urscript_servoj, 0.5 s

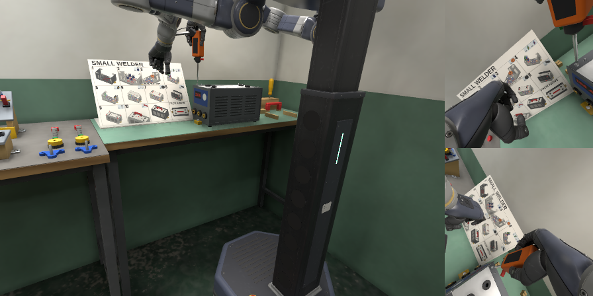R joints -6 104 -75 72 69 -87 46, 500 140 1176, 3 -7 -100, 87 49 -1, 36, tips 15 21 124, 22 72 125, 4 72 126, -13 72 122, -28 69 109. L joints 79 96 -89 114 71 -59 43, 468 306 1037, 0 0 -100, -100 -1 0, 16, tips 17 -25 106, 17 -69 107, 7 -43 74, -10 -41 66, -21 -39 60. Torso joints 605. Base. Camera -550 689 1104, 78 -53 -34, -55 -83 5
servoj([-0.0969, 1.8193, -1.3081, 1.2564, 1.2031, -1.5181, 0.7998]) # right
rq_move(160) # right
set_thumb([0.015, 0.021, 0.124]) # right
set_index([0.022, 0.072, 0.125]) # right
set_middle([0.004, 0.072, 0.126]) # right
set_ring([-0.013, 0.072, 0.122]) # right
set_little([-0.028, 0.069, 0.109]) # right
servoj([1.3810, 1.6756, -1.5594, 1.9958, 1.2449, -1.0279, 0.7452]) # left
rq_move(213) # left
set_thumb([0.017, -0.025, 0.106]) # left
set_index([0.017, -0.069, 0.107]) # left
set_middle([0.007, -0.043, 0.074]) # left
set_ring([-0.010, -0.041, 0.066]) # left
set_little([-0.021, -0.039, 0.060]) # left
set_torso([0.605])
set_base([0.000, 0.000, 0.0000])

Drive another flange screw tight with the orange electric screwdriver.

servoj([-0.0922, 1.8066, -1.3127, 1.2713, 1.1929, -1.5135, 0.8092]) # right
rq_move(200) # right
set_thumb([0.015, 0.054, 0.113]) # right
set_index([0.021, 0.052, 0.120]) # right
set_middle([0.004, 0.062, 0.122]) # right
set_ring([-0.012, 0.067, 0.121]) # right
rq_move(212) # left
set_ring([-0.010, -0.041, 0.065]) # left
